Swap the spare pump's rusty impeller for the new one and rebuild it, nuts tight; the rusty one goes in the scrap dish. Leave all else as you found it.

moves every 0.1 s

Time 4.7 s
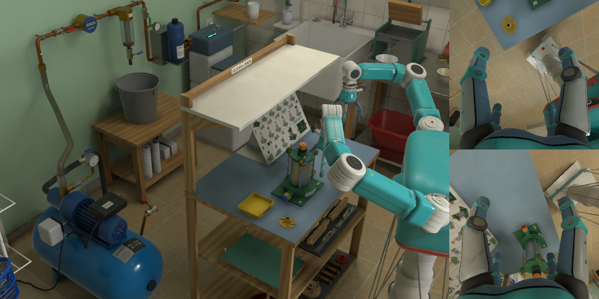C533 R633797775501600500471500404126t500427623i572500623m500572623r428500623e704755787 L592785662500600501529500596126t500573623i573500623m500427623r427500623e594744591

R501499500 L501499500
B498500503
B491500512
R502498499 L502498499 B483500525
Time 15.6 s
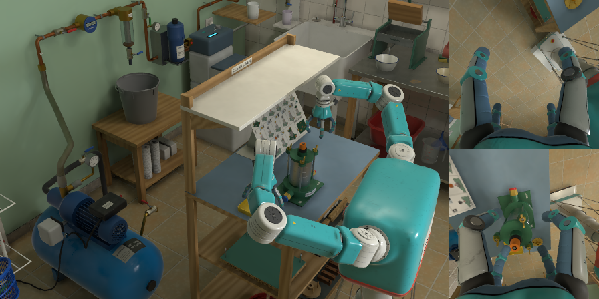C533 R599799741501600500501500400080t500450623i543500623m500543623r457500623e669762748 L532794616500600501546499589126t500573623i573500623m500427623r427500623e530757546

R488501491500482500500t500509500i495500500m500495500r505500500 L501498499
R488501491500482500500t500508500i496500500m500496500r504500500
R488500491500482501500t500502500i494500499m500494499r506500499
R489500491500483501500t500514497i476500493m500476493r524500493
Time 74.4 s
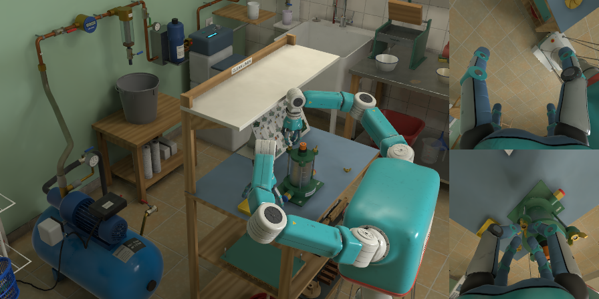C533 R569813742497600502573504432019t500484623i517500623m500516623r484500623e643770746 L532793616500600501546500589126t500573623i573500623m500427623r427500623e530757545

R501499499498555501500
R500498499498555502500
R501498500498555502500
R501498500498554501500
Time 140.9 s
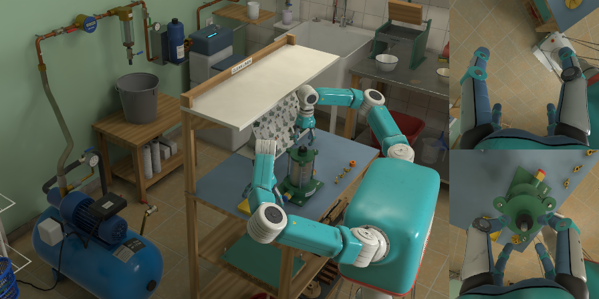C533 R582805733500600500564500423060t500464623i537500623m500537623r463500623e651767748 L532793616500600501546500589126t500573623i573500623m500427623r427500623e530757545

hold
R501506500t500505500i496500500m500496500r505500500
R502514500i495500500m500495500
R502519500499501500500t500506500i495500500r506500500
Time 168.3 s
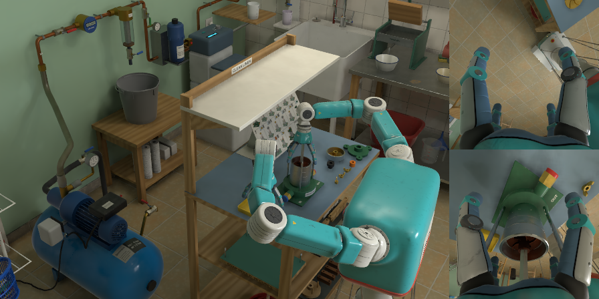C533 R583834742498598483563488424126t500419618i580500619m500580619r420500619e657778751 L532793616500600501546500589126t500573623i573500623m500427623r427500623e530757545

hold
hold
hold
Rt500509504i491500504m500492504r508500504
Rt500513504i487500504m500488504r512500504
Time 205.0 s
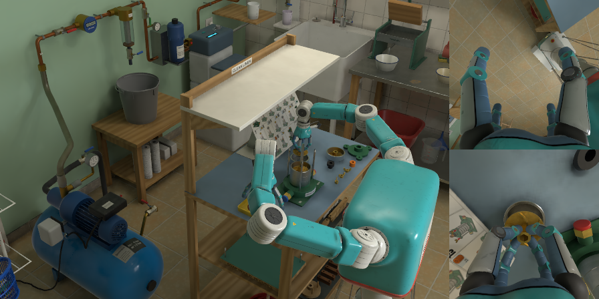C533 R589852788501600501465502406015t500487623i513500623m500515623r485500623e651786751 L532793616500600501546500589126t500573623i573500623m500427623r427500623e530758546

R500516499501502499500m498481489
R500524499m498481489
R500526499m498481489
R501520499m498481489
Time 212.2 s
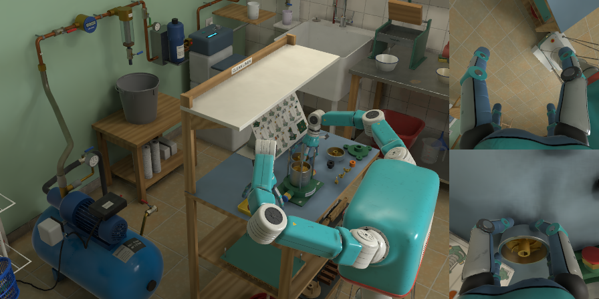C533 R597867792485599493466488407088t500469623i520500623m500570623r429500623e661794752 L532793616500600501546500589126t500573623i573500623m500427623r427500623e530758546

Rt500513500
Rt500513500
Rt500502498i493500497m500491502r508500502
Rt500505495i484500492m500479504r520500504
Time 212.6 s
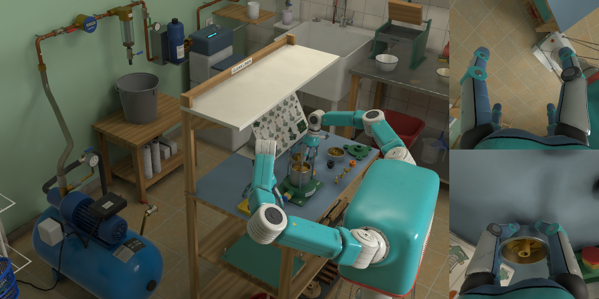C533 R597867792485599493466488407075t500481623i518500622m500569623r431500623e661794752 L532793616500600501546500589126t500573623i573500623m500427623r427500623e530758546

Rt500510492i477500487m500467504r530500504
Rt500511493r530500504
Rt500508496m500469503r531500504
Rt500506497i480500489m500469503
Rt500505498
hold
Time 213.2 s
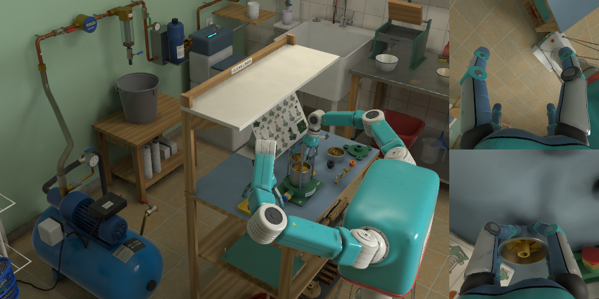C533 R597867792485599493466488407070t500484620i516500622m500567623r431500624e661794752 L532793616500600501546500589126t500573623i573500623m500427623r427500623e530758546

hold
Rt500505498
Rm499470503r530501504
R500495499t500504498m499470503r530501504
R500491499i480501488m499470503r530501504e501493500
R501480500i480501488m499470503r530501504e505487499
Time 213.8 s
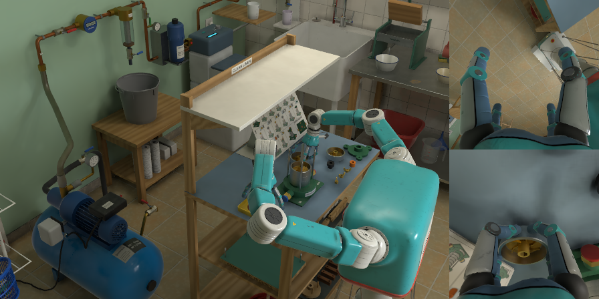C533 R597865792485599493466488407070t500484620i516500622m500567623r431500624e661793752 L532793616500600500546500589126t500573623i573500623m500427623r427500623e530758546

R502465500i480501488m499471503r530501504
R504453495500498501500t500503499i480501488m499471503r530501504
R508448488500494501500i480501488m499471503r529501504
R512449480501489500500i480501488m498471503r529501504
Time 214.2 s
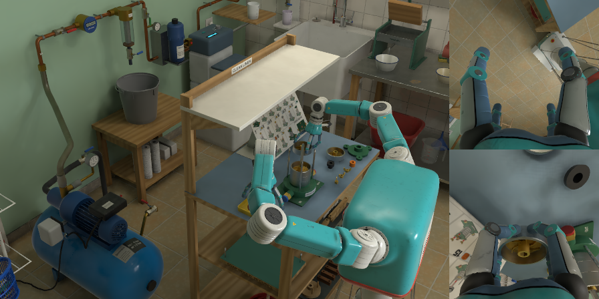C533 R599846789485599493472488405070t500484620i516500622m500567623r431500624e666784752 L532793616500600500546500589126t500573623i573500623m500427623r427500623e530758546

R514453473501485499500i481501489m498471503r529502504
R511455472500483499500i481501489m498472503r529502504
R505453476500481500500i481501488m498472503r529502504
R498449480500481500500t500503499i481501488m498472503r528502504
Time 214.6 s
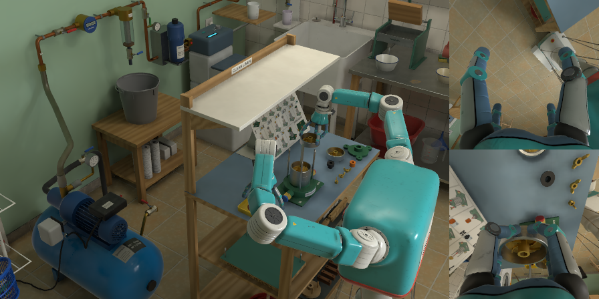C533 R603827778489599491497490401070t500484620i516500622m500567623r431500624e675775751 L532793616500600500546500589126t500573623i573500623m500427623r427500623e530758546

R493447483499481500500i481501488m498472503r528502504
R489448483499481500500i481502489m498472503r528502504
R487453481499481500500i481502489m498472503r528502504
R485460477499481500500i481502489m498473503r528502504
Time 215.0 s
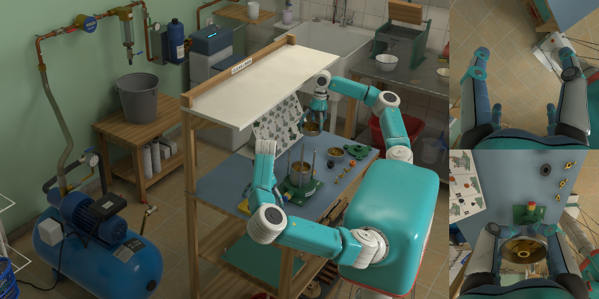C533 R598806770492599487526489404070t500484620i516500622m500567623r431500624e669770750 L532793616500600500546500589126t500573623i573500623m500427623r427500623e530758546

R483468472499481500500i481502489m497473503r528502504e482488497
R480477466499482501500i481502489m497473503r528502504e482491498
R476485460499482501500i481502489m497473503r527502504e482496498
R475493458499482501500i481502489m497473503r527502504
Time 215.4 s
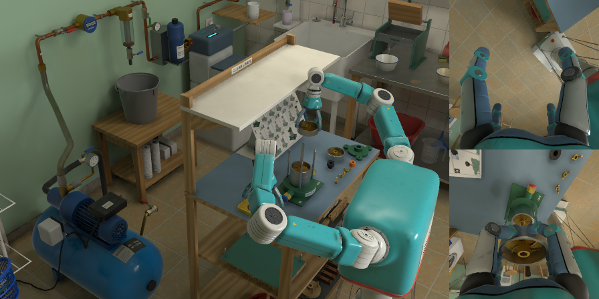C533 R589798754496599484551488415070t500484620i516500622m500567623r431500624e661767749 L532793616500600500546500589126t500573623i573500623m500427623r427500623e530758546

R476497459499483501500i481502489m497473503r527503504
R482502467499487501500i481502489m497474503r527503504
R490508482499493500500i481502489m497474503r527503504
R497509492i481502489m497474503r527503504
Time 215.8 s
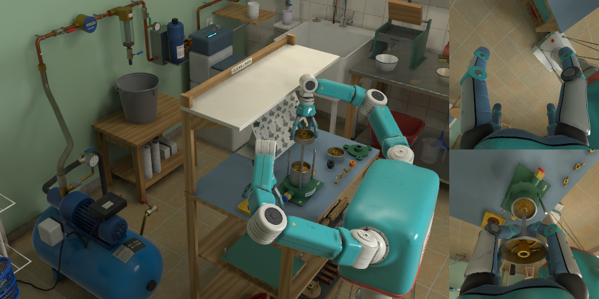C533 R583800743498599483564488424070t500484620i516500622m500567623r431500624e654767748 L532793616500600501546500589126t500573623i573500623m500427623r427500623e530758546

R500504497i481502489m496474503r527503504
Ri481502489m496474503r527503504
Ri481502489m496474503r526503504
Ri481502489m496474503r526503504
R501500500i481502489m496474503r526503504
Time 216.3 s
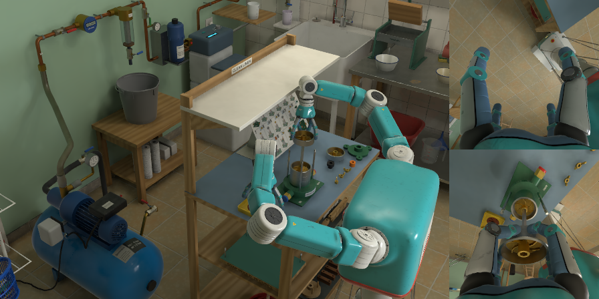C533 R583802742498598483564488424070t500484620i516500622m500567623r431500624e654768748 L532793616500600501546500589126t500573623i573500623m500427623r427500623e530758546

R502504499499501500500i481502489m496474503r526503504
R502508499t500502499i481502489m496474503r526503504
R502509500500501500500i482502489m496474503r526503504
R501510500i482502490m496474503r526503504
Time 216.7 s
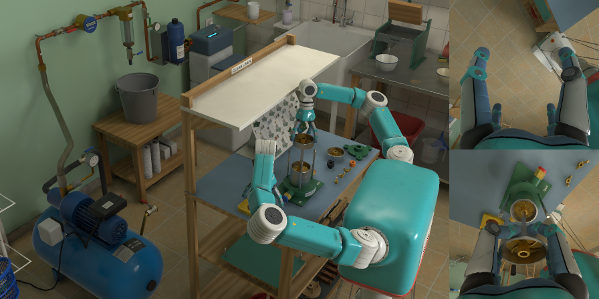C533 R583805742498598483563487424070t500484620i516500622m500567623r431500624e655769749 L532793616500600501546500589126t500573623i573500623m500427623r427500623e530758546

R501510499i482502490m496474503r526503504
R501511499i482502490m496474503r526503504
R501512500i482502490m496474503r526503504
R501518500i482503490m496474503r526503504
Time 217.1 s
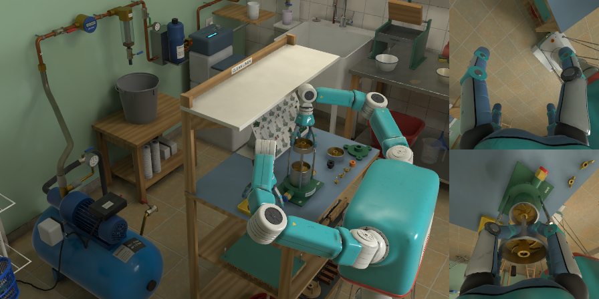C533 R583811742498598483563488423070t500484620i516500622m500567623r431500624e656771749 L532793616500600501546500589126t500573623i573500623m500427623r427500623e530758546

R501527500i482503490m496474503r526503504
R501532500i482503490m496474503r526503504
R501534499i482503490m496474503r526503504
R501530499i482503490m496474503r526503504
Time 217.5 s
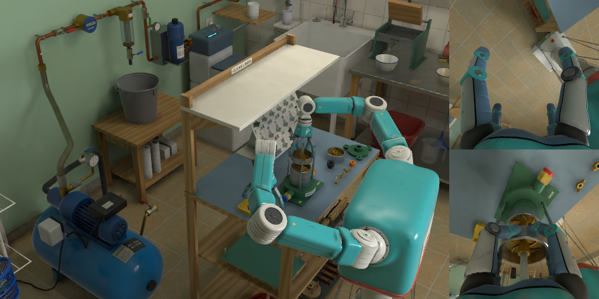C533 R583828742498598483563487423070t500484620i516500622m500567623r431500624e657777751 L532793616500600501546500589126t500573623i573500623m500427623r427500623e530758546

R501523499i482503490m496474503r526503504
R501514500i482503490m496474503r526503504
R501505500i482503490m496474503r526503504
Ri482503490m496474503r526503504
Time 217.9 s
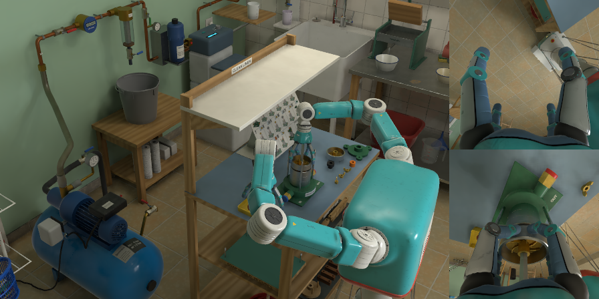C533 R583834742498598483563488423070t500484620i516500622m500567623r431500624e657780751 L532793616500600501546500589126t500573623i573500623m500427623r427500623e530758546

Ri482503490m496474503r526503504
Ri482503490m496474503r526503504
R500498499i482503490m496474503r526503504
R500499499500500500500i482503490m496474503r526503504
R500500499i482503490m496474503r526503504
R501501499i482503490m496474503r526503504
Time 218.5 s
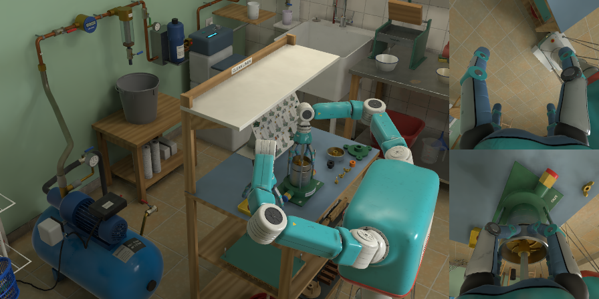C533 R583834742498598483563488423070t500484620i516500622m500567623r431500624e657780751 L532793616500600501546500589126t500573623i573500623m500427623r427500623e530758546

R501502499500500500500i482503490m496474503r526503504
R501501499i482503490m496474503r526503504
R501501499i482503490m496474503r526503504
Ri482503490m496474503r526503504
Ri482503490m496474503r526503504
Ri482503490m496474503r526503504
Ri482503490m496474503r526503504
Rt500501500i491502496m498487503r513502503
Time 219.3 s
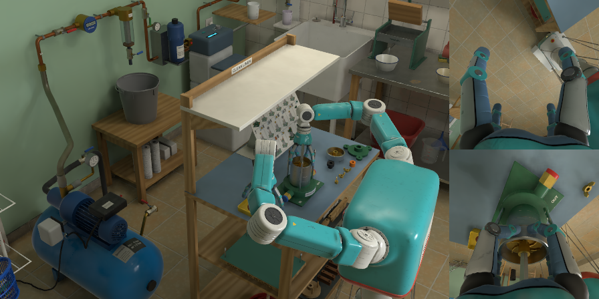C533 R583835742499599483563488423073t500483621i516500622m500569623r429500623e657780751 L532793616500600501546500589126t500573623i573500623m500427623r427500623e530758546

Rt500499500i499500500m500500501r500500501
Rt500498500i502500500m500501500r499500500
Rt500497500i503500500m500502500r498500500
R501493499t500496500i504500500m500503500r497500499
R501485499t500487501i513500500m500508497r493500496
R501471500t500469503i530500501m500515492r484500491
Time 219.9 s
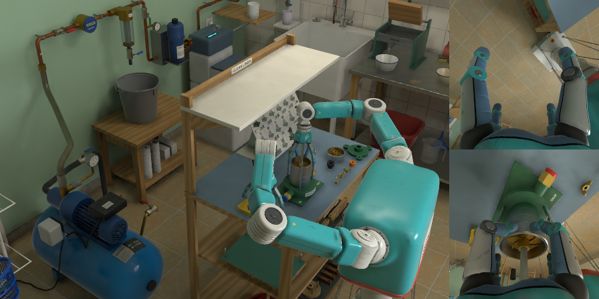C533 R583833742499598483563487423082t500477621i521500622m500573623r426500622e657779751 L532793616500600501546500589126t500573623i573500623m500427623r427500623e530758546

R501457500t500464502i542500500m500522486r477500485e500483497
R501448499t500461501i543500500m500527480r474500480e497480496
R501445499t500472498i534500497m500522482r481500483e495479495
R504450502t500482497m500512488
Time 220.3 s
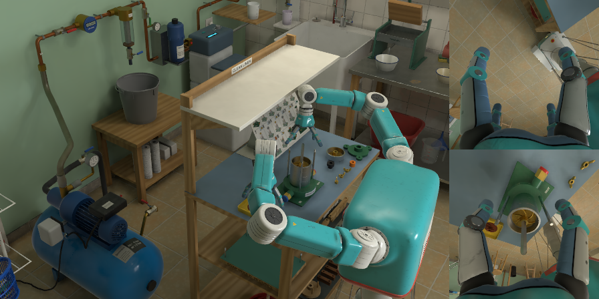C533 R583810742498599483563488423126t500430623i571500623m500602603r398500603e656771749 L532793616500600501546500589126t500573623i573500623m500427623r427500623e530758546

R510460507501500500500t500491497i509500497m500503496r497500496
R520474516502500500500m500498502r499500499
R531488526502500500500m500496504r501500501
R539498533502500500500m500496504r503500503
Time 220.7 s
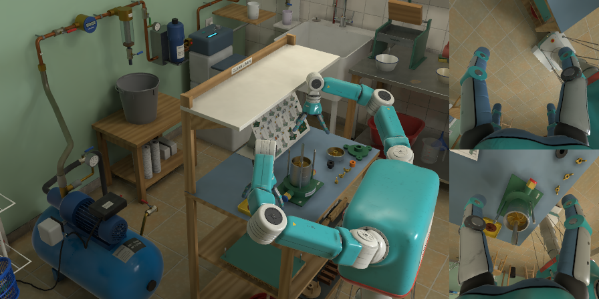C533 R593801752498599485563490423126t500423621i577500621m500598607r399500604e661767749 L532793616500600501546500589126t500573623i573500623m500427623r427500623e530758546

R541504536503500499500m500495503r505500504
R538509535503500499500m500495503r506500504
R536515534503500500500m500495502r506500503
R533523533503500500500m500495502r505500502
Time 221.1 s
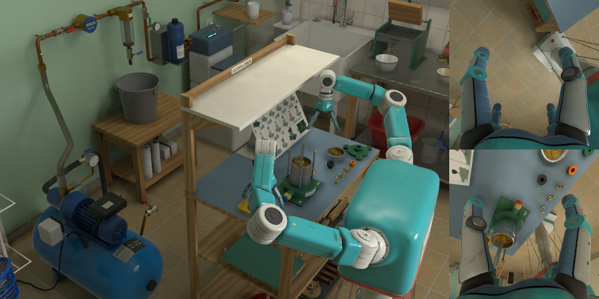C533 R608807768499599489563493423126t500423621i577500621m500590614r408500612e675768749 L532793616500600501546500589126t500573623i573500623m500427623r427500623e530758546

R531529533504500499500m500495502r506500502
R527533531503500499500m500495503r505500503
R525535530503500500500m500494504r506500504
R525536529503500500500m500493504r506500504
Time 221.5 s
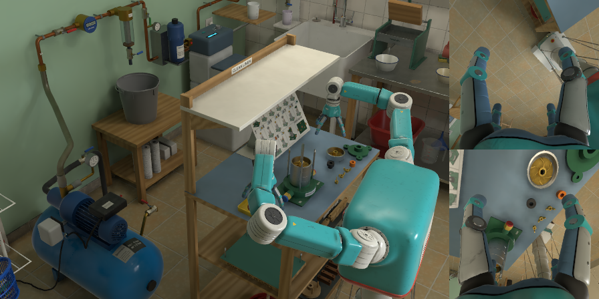C533 R620822782499600494563496423126t500423621i577500621m500584617r415500616e683771748 L532793616500600501546500589126t500573623i573500623m500427623r427500623e530758546

R526536528503500500500m500493504r507500505
R525536529504500500500m500494504r507500505
R525536530504500500500
R523537527503500500500m500498501r504500502
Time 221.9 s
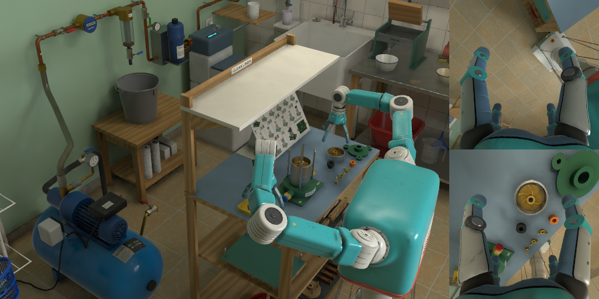C533 R629836793499600498563499423126t500423621i577500621m500578621r421500620e685775749 L532793616500600501546500589126t500573623i573500623m500427623r427500623e530758546

R519541522502500500500
R513538515502500500500
R507528508
R502516502
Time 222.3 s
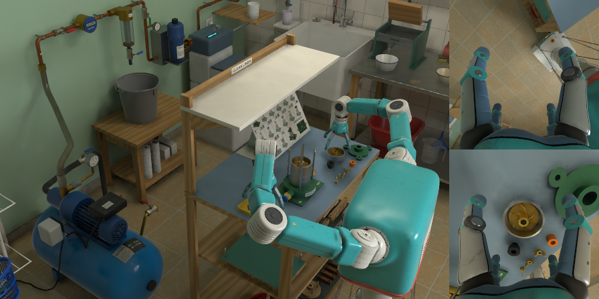C533 R635853801499600500563500422126t500423621i577500621m500577621r424500621e684780750 L532793616500600501546500589126t500573623i573500623m500427623r427500623e530758546

R501506500
hold
hold
R500497499t500503502i496500502m500497502r503500502
Rt500510502i488500502m500489502r511500502
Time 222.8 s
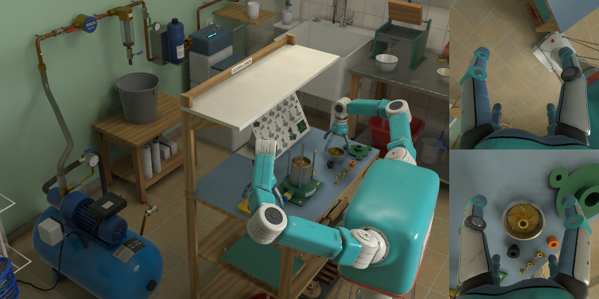C533 R635854801499600500563500422126t500424621i576500621m500577621r424500621e684781750 L532793616500600501546500589126t500573623i573500623m500427623r427500623e530758546

Rt500511502m500489502r511500502
R501499500t500509501i489500501m500489501r511500501
R500506500r505500500
R500514500500500499500t500506500i495500500m500495500r505500500e494504502
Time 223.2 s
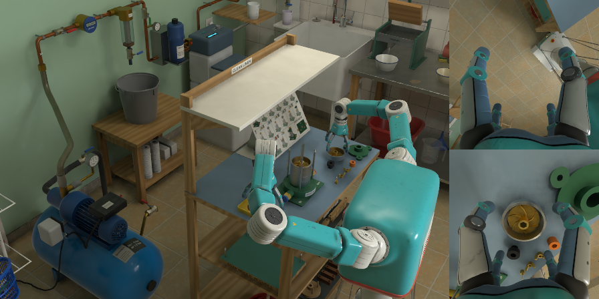C533 R635856801499600500563500422114t500436624i562500623m500563623r437500623e684781750 L532793616500600501546500589126t500573623i573500623m500427623r427500623e530758546

R500520499t500502501i494500501m500494501r505500501e492505503
R499521500t500513502i475500501m500474501r525500501
R500516500t500501500i499500500m500499500r501500500
R501510500t500506500i491500500m500491500r509500500
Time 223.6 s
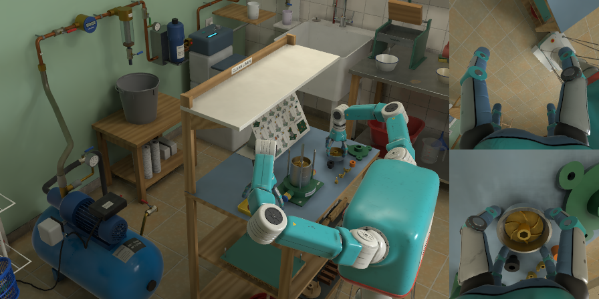C533 R634864801500600500563500422095t500443625i552500624m500552624r448500625e681784751 L532793616500600501546500589126t500573623i573500623m500427623r427500623e530758546

Rt500496498i511500498m500511498r489500498
R500501500i508500499m500507499r493500499
Rr492500499
hold
